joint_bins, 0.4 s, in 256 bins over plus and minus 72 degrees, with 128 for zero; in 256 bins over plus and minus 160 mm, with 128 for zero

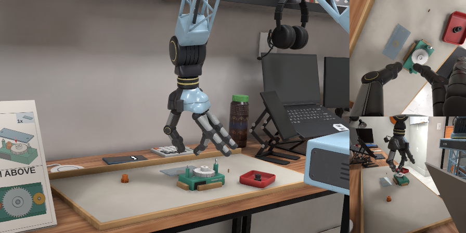R joints -41 42 -46 116 36 36 133, 651 6 125, 4 -14 -99, -94 -34 1, 26, tips 0 -25 176, 30 122 160, 0 24 178, -30 123 158. Torso joints 477. Base. Camera -203 962 422, 68 -71 -16, -72 -70 5

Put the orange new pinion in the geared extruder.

127 141 129 107 136 146 154 44 128 128 128 128 128 128 128 128 128 128 128 128 128 128 128 128
